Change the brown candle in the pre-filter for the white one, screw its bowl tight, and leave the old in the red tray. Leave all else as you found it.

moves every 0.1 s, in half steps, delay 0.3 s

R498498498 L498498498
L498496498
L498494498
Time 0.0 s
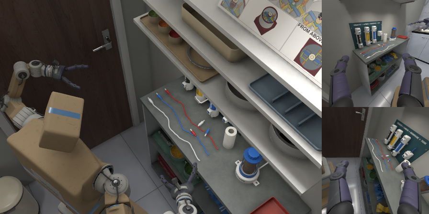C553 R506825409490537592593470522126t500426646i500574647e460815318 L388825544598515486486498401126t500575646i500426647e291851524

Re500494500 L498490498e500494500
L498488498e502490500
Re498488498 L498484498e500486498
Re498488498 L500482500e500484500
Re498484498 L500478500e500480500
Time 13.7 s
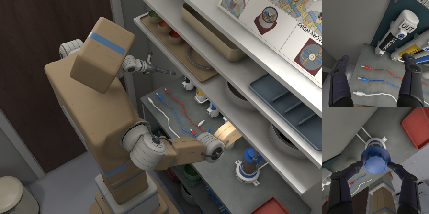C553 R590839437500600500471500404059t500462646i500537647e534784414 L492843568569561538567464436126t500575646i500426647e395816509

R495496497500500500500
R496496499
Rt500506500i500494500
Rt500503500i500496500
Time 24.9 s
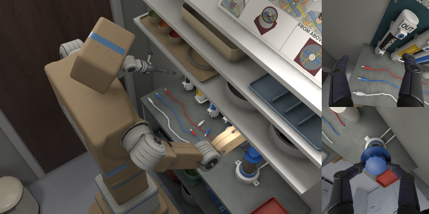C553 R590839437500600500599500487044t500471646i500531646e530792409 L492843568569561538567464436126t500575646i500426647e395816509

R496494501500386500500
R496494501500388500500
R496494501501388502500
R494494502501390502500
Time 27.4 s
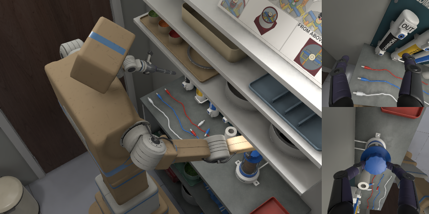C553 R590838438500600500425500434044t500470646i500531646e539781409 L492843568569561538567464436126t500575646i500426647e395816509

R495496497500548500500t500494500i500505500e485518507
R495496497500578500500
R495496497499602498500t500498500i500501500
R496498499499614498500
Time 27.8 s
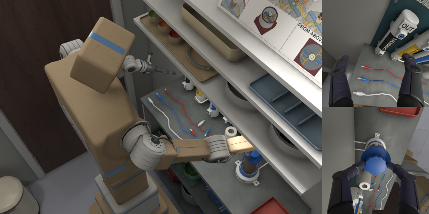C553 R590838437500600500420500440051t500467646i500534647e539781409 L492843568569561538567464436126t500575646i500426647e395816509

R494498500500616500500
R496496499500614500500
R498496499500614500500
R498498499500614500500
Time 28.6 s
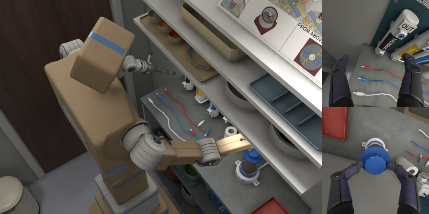C553 R590838437500600500433500574057t500463646i500537647e531790411 L492843568569561538567464436126t500575646i500426647e395816509

R498498499498616501500
R498496499499616498500
R498496499499614498500
R498498499500616500500
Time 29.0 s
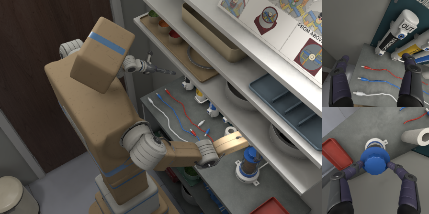C553 R590838437499600500509500600057t500463646i500537647e530792410 L492843568569561538567464436126t500575646i500426647e395816509

R498498499500616500500
R498498499500616500500
R498496499500616500500
R498496499500618500500
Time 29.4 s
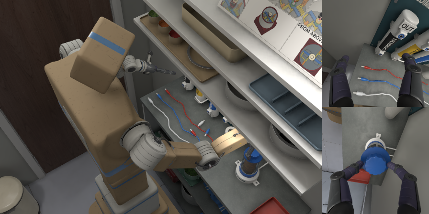C553 R590838437500600500579500562057t500463646i500537647e529793409 L492843568569561538567464436126t500575646i500426647e395816509

R498496499500618500500
R498496499500618500500
R498496499500614500500
R498498499500614500500
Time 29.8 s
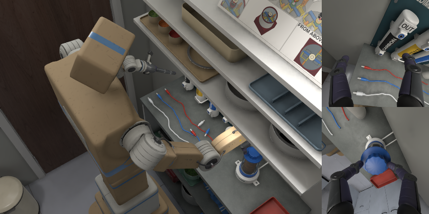C553 R590838437500600500596500474057t500463646i500537647e531791409 L492843568569561538567464436126t500575646i500426647e395816509

R498496499499616498500
R496496499498618501500
R496496499498614501500
R496498499500614500500
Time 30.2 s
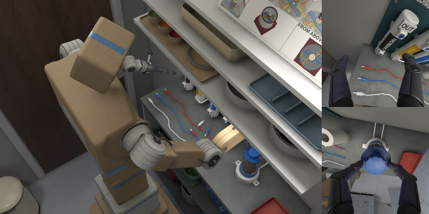C553 R590838437500600501556501417057t500463646i500537647e532790410 L492843568569561538567464436126t500575646i500426647e395816509

R498496499500608500500
R498496499500570500500
hold
R495496497500504500500
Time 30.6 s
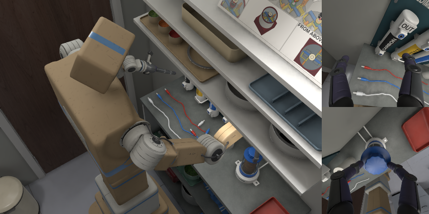C553 R590838437500600500467500406057t500463646i500537647e535784414 L492843568569561538567464436126t500575646i500426647e395816509

R495496497
Rt500506500i500494500
Rt500503500i500495500
Rt500512498i500482496
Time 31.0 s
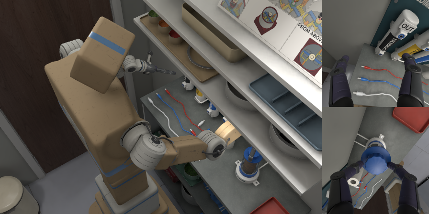C553 R590838437500600500448500415057t500463646i500537647e535783415 L492843568569561538567463436126t500575646i500426647e395816509

Rt500505500i500499500
Rt500501500i500501500
Rt500510498i500483496
Rt500521493i500466488
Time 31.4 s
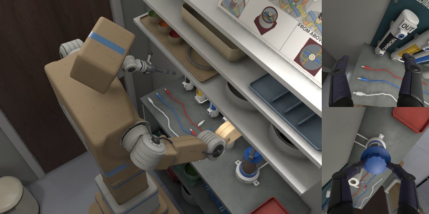C553 R590838437500600500448500415048t500468646i500532646e535783415 L492843568569561538567464436126t500575646i500426647e395816509

Rt500529489i500456481
R497496497500492500500
R498496499500454500500t500529489i500457481
R498494499499412498500
R497494497499390498500
R497494497500386500500
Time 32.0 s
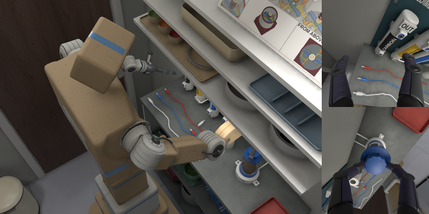C553 R590838437500600500449500414044t500470645i500530646e535783415 L492843568569561538567464436126t500575646i500426647e395816509

R498496499500382500500
R498496499502384499500
R498494499502382499500
R498494499500384500500
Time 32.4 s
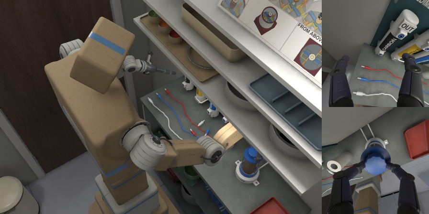C553 R590838437500600499517499401044t500470645i500530646e533788411 L492843568569561538567464436126t500575646i500426647e395816509

R498494501500386500500
R498496501500384500500
R498494501502384499500
R498494501502384499500
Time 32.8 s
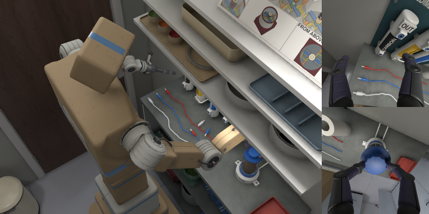C553 R590838437500600500584500446044t500470645i500531646e531791409 L492843568569561538567464436126t500575646i500426647e395816509

R496496501500384500500
R496496501500384500500
R496494501500384500500
R496494501500382500500
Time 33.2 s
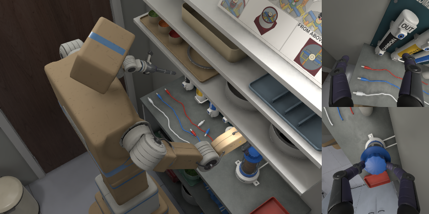C553 R590838437500600500597500524044t500470645i500530646e530793409 L492843568569561538567464436126t500575646i500426647e395816509

R496494501500382500500
R496492501501382502500
R494492502500384500500
R494490500500390500500
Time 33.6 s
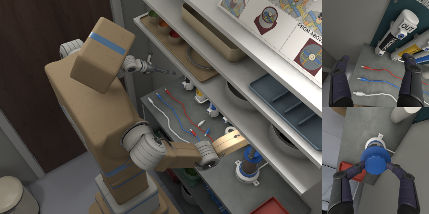C553 R590838437500600500548500588044t500470645i500530646e529793409 L492843568569561538567464436126t500575646i500426647e395816509

R494490500500432500500
R496494499500472500500
hold
hold
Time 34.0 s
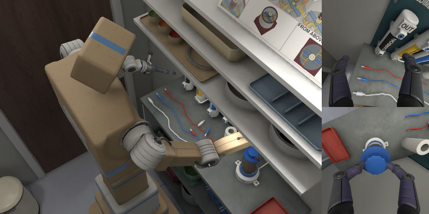C553 R590837437500600500469500595044t500470645i500530646e530792411 L492843568569561538567464436126t500575646i500426647e395816509

R498498499t500522493i500466488
R498500499t500508498i500488497
R498500499t500499500i500501500
R498498499500502500500t500497500i500503500
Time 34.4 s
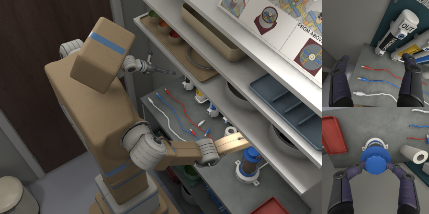C553 R590837437500600500457500591044t500470645i500530646e530791411 L492843568569561538567464436126t500575646i500426647e395816509

R498496499503502491500t500495500i500504500
R495496497509500481500t500483500i500516500
R493498496514500471500t500476500i500523500
R493498496517500466500t500481500i500519500
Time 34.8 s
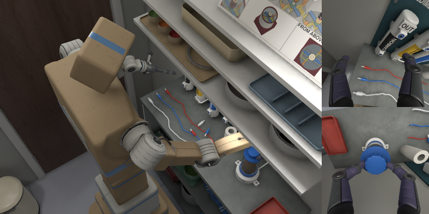C553 R590838437501600500458500591049t500467645i500533646e530791411 L492843568569561538567464436126t500575646i500426647e395816509

R493498496516500464500t500491500
R493498498517500461500
R495498497517500461500i500501500
R495498497518500463500
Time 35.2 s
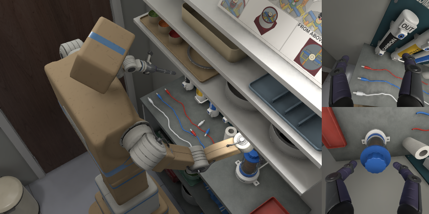C553 R590837437521597510458500591092t500445646i500554647e521800409 L492843568569561538567463436126t500575646i500426647e395816509

R496498495518500463500
R497498497518500463500e463526398
R495498497518500463500
R496500499518498463500
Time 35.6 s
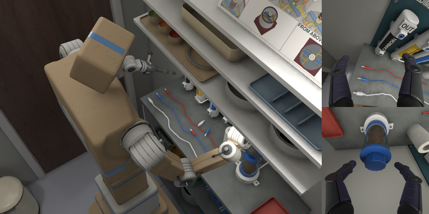C553 R590837437546586521459500591094t500445646i500555647e509809400 L492843568569561538567463436126t500575646i500426647e395816509

R494512500519498465500
R493524498517500468500
R494540495514500471500
R494552495511500474500
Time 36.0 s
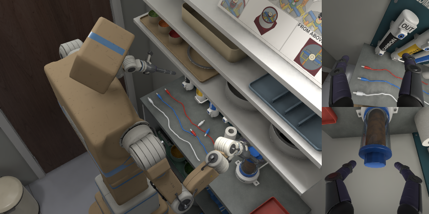C553 R590837437566568531458500591094t500445646i500555647e504812376 L492843568569561538567463436126t500575646i500426647e395816509

R495552497508500479500 L498498501
R495542497507502483500
R498524499505502488500
hold
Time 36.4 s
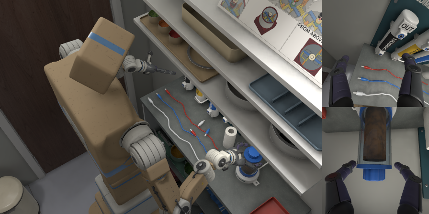C553 R589846437577552537458499591094t500445646i500555647e501810364 L492843568569561538567464436126t500575646i500426647e395816509

hold
R498496499
Rt500506500i500494500
Rt500512500i500488500
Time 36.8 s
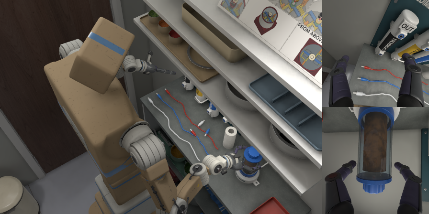C553 R589850437581545537458500591094t500445646i500555647e498811366 L492843568569561538567464436126t500575646i500426647e396816509

hold
Rt500508500i500488500
Rt500496500i500498500
Rt500505500i500485499
Rt500515499i500473496
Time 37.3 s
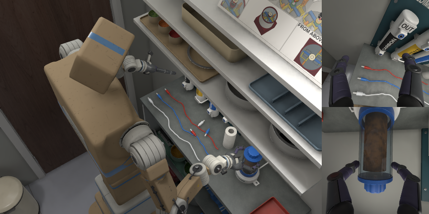C553 R589850437581545537458500591076t500454646i500546647e498811365 L492843568569561538567464436126t500575646i500426647e396816509

Rt500521498i500470494
R498496499500498500500t500524497i500467492
R498496499500496500500t500528496i500466492
R499490498500494500500
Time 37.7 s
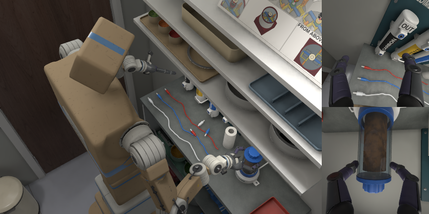C553 R589850437581545537458500591073t500452646i500542647e498811365 L492843568569561538567464436126t500575646i500426647e396816509

R499464498
R498436499t500526496
R498414499
R498404501
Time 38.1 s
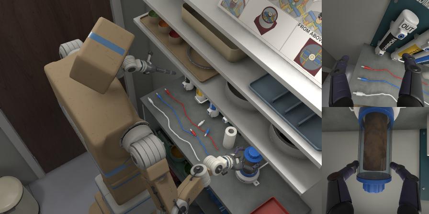C553 R589849437580546539456500590072t500453646i500542646e498811364 L492843568569561538567464436126t500575646i500426647e396816509

R498396501
R498394501
R498400499
R496404493
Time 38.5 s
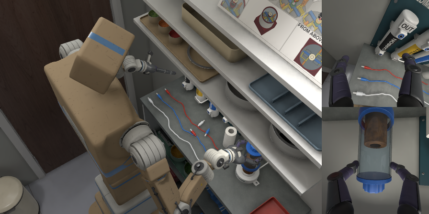C553 R589832437580546540456500590072t500453646i500542646e501809360 L492843568569561538567464436126t500575646i500426647e396816509

R486432462500508500500e502492485
R475468430500518500500e471498473
R466500410500524500500e443506471
R464518404499524498500e428512478
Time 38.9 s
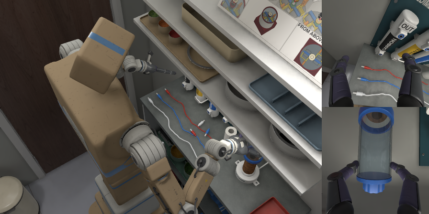C553 R588813436580546539456500590072t500453646i500542646e507806358 L492843568569561538567464436126t500575646i500426647e396816509

R469538405499524498500
R473554412499524498500
R480576435500518500500
R485596458500512500500
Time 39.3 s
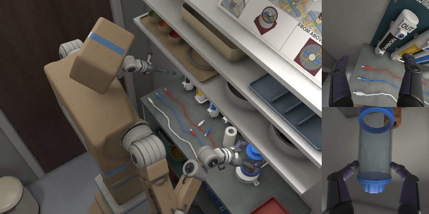C553 R582813418585546527470499595072t500453646i500542646e497806352 L492843568569561538567464436126t500575646i500426647e395816509

R492604480
R496608493
R496604499
R496596499
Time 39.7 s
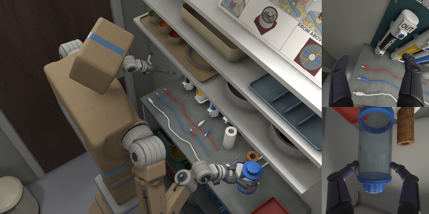C553 R579830406587546518480499598072t500453646i500542646e485806348 L492843568569561538567464436126t500575646i500426647e396816510

R496578499
R496560499
R496542501
R496530501
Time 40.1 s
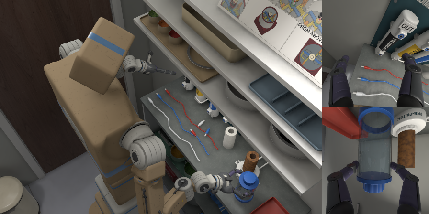C553 R579851406587545518480499598072t500453646i500542646e482808351 L492843568569561538567464436126t500575646i500426647e396816510

R498516499
R498504499
hold
hold
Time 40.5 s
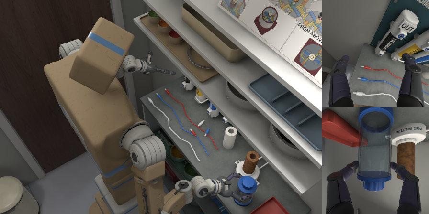C553 R579860406587545518480499598072t500454646i500542646e482809354 L492843568569561538567464436126t500575646i500426647e396816510

hold
hold
R498494499
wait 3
Rt500513499i500482498
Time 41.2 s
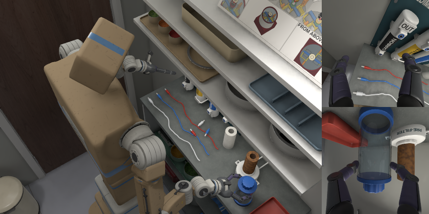C553 R579860406587546518480499598072t500454646i500542646e482809354 L492843568569561538567464436126t500575646i500426647e396816510

Rt500501500i500500501
Rt500498500i500502500
Rt500496500i500503500
Rt500490500i500511499
R498492499498500501500t500489500i500512500
R499468498498500507500t500495500i500509500
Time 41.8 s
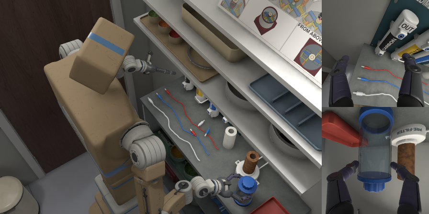C553 R578860406587546518480499598078t500451646i500545647e482809354 L492843568569561538567464436126t500575646i500426647e396816510

R500440500496500516500i500503500
R500420500496500522500t500503500
R499416502495500525500
R500424508495498525500t500501500
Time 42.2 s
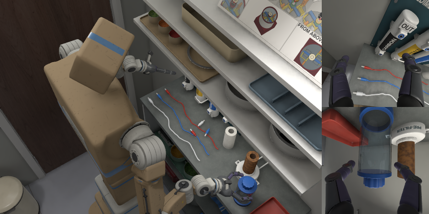C553 R579856406586549517480500598097t500442646i500555647e482809353 L492843568569561538567464436126t500575646i500426647e396816510

R503440518494496523500
R506450525494494523500
R509472537492492523500e506550603
R511494549491488524500e494568673
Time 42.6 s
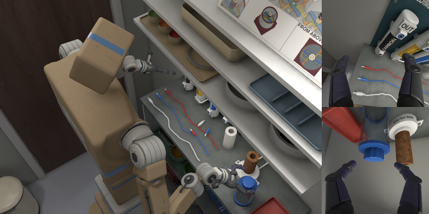C553 R579841407576563516480500598094t500445646i500555647e488805348 L492843568569561538567464436126t500575646i500426647e396816510

R510508568492484528500
R510512581490480530500
R510510581490480530500
R511508570491482526500
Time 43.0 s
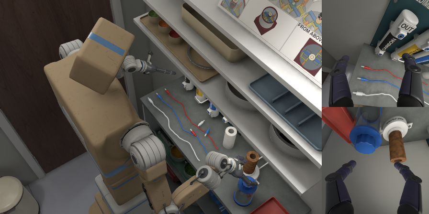C553 R581837415564575517474501596094t500444646i500555647e492812365 L492843568569561538567464436126t500575646i500426647e396816509

R509504551494488521500
R507502536494490514500
R503500522497494509500
hold
